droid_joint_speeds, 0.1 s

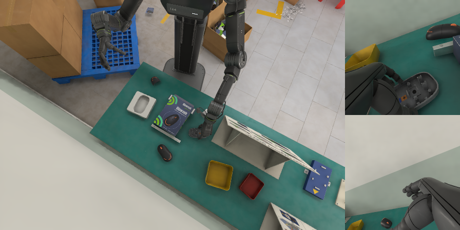R joints 11 34 13 128 59 -65 67, 511 -227 1133, 36 86 -36, 92 -38 3, 81, tips 13 -10 103, 18 89 104, 3 90 105, -11 90 102, -24 88 86. L joints 37 25 -33 60 33 -44 31, 658 247 797, 7 -25 -96, -98 -21 -2, 35, tips 13 -8 105, 13 -73 105, 5 -37 53, -9 -35 47, -18 -35 43. Torso joints 764. Base. Camera 889 151 1776, -29 -9 -95, -27 96 -1

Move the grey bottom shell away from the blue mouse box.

[0.01, 0.00, -0.01, -0.01, 0.00, 0.00, 0.00, 0.00, 0.000, 0.000, 0.000, 0.000, 0.000, 0.000, 0.000, 0.000, 0.000, 0.000, 0.000, 0.000, 0.000, 0.000, 0.000, 0.01, -0.02, 0.00, -0.05, 0.00, 0.02, -0.02, 0.76, 0.000, 0.000, 0.000, 0.000, 0.000, 0.000, 0.000, 0.000, 0.000, 0.000, 0.000, 0.000, 0.000, 0.000, 0.000, 0.000, 0.000, 0.000, 0.00]
